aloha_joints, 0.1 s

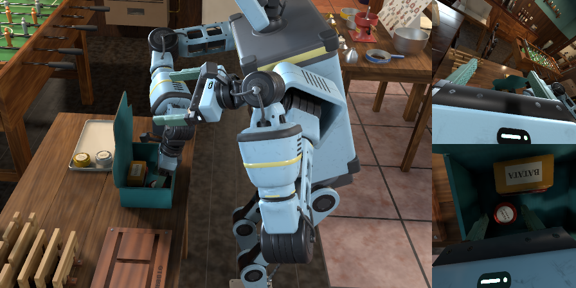R joints 107 -3 -116 100 61 -72 112, 401 68 51, 35 0 -94, 3 -100 1, 71. L joints 44 65 44 140 93 -87 -135, 354 354 517, 87 -38 -31, -27 -90 35, 110. Torso joints 456. Base. Camera 338 1187 1002, -9 -81 -59, -100 7 4
[0.760, 1.126, 0.760, 2.442, 1.624, -1.525, -2.355, 1.00, 1.867, -0.056, -2.032, 1.745, 1.058, -1.252, 1.947, 0.65, 0.456, 0.000, 0.000, 0.000]

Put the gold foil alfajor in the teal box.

[0.763, 1.131, 0.759, 2.442, 1.626, -1.523, -2.352, 1.00, 1.955, -0.002, -1.989, 1.840, 1.121, -1.275, 1.927, 0.65, 0.456, 0.000, 0.000, 0.000]
